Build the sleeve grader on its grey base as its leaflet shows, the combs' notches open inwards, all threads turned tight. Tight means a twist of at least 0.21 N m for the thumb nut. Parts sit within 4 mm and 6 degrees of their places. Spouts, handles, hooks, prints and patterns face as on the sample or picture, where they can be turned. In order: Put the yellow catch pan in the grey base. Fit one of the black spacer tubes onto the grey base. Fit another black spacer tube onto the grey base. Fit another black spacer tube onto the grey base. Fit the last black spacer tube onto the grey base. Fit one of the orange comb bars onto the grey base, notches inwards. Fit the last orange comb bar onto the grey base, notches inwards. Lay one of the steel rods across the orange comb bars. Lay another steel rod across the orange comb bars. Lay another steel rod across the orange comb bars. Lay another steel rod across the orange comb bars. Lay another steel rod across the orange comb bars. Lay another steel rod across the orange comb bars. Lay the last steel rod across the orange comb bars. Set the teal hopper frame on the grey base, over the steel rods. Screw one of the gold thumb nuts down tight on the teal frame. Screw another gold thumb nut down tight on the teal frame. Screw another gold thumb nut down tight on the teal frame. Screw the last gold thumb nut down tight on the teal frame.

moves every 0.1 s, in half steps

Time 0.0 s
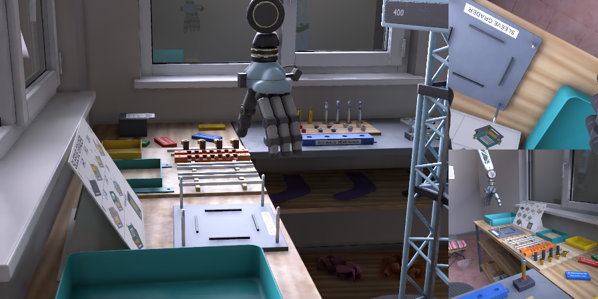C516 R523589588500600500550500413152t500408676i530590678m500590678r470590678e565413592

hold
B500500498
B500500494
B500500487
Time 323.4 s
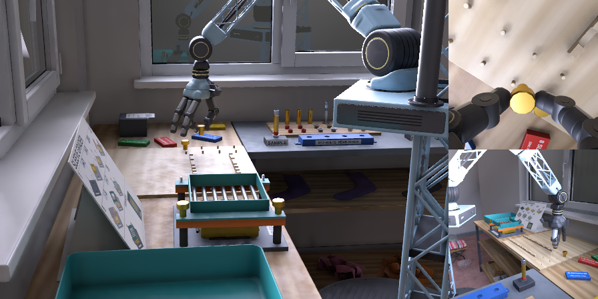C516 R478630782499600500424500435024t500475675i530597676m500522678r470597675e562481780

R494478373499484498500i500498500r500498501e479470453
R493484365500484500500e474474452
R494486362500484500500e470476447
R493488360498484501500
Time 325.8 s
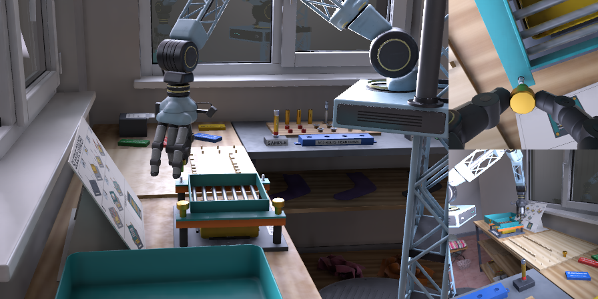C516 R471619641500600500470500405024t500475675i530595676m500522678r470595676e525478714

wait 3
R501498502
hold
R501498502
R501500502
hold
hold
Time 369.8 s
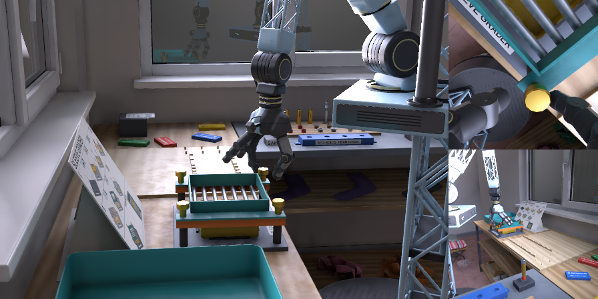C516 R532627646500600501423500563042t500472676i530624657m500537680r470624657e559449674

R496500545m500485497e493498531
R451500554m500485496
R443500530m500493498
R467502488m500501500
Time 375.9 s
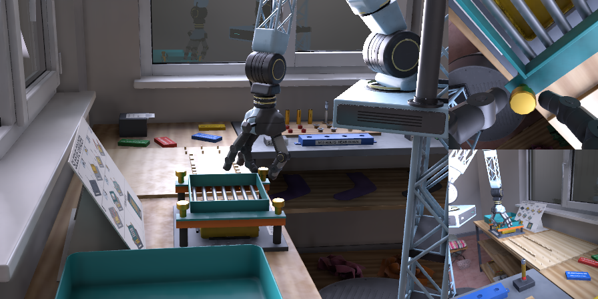C516 R527628647500600500420500559037t500468675i530605672m500529678r470602672e557450676

R500498500i500514490r500516489
R500484500i500511492r500514489
R500466500i500511491r500511491
R500438500
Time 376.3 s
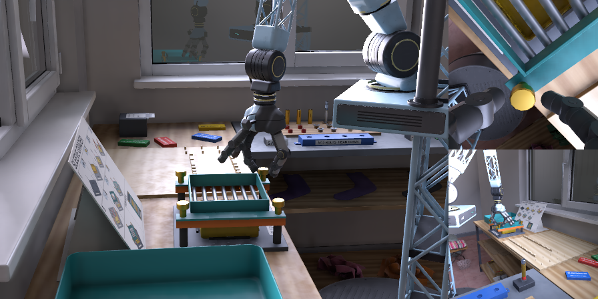C516 R527624647500600500420500560041t500467676i530620661m500531678r470620660e560448678

R501416502r500504497
R500402500
R502404499i500501499
R499424498
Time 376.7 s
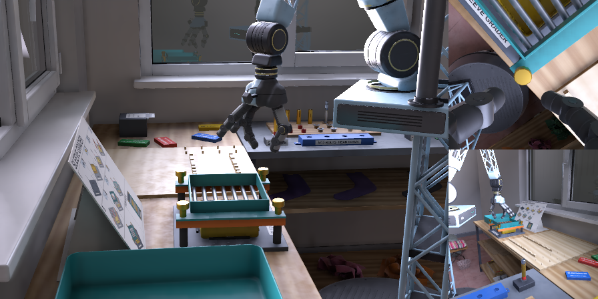C516 R527609647499600500420499560041t500467676i530624657m500531678r470625657e575439687

R500450500
R498476501
hold
R500500500
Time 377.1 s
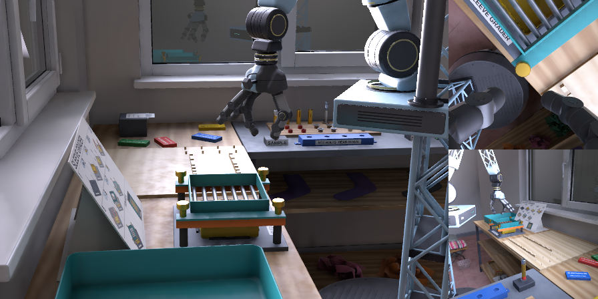C516 R527599647500600500420500559041t500467676i530625657m500531678r470625657e581437689

hold
hold
hold
hold
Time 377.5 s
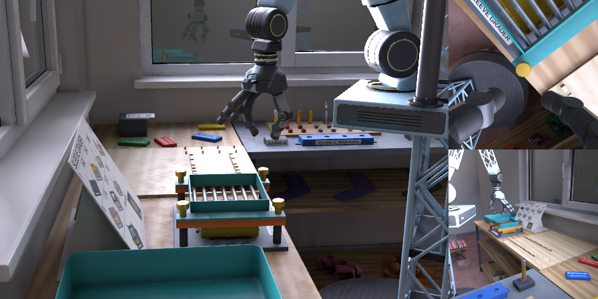C516 R527600647500600500420500559041t500467676i530625657m500531678r470625657e581437689

hold
hold
hold
hold
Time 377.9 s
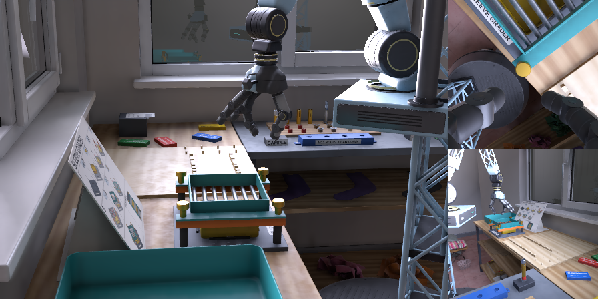C516 R527600647500600500420500559041t500467676i530625657m500531678r470625657e581437689

done
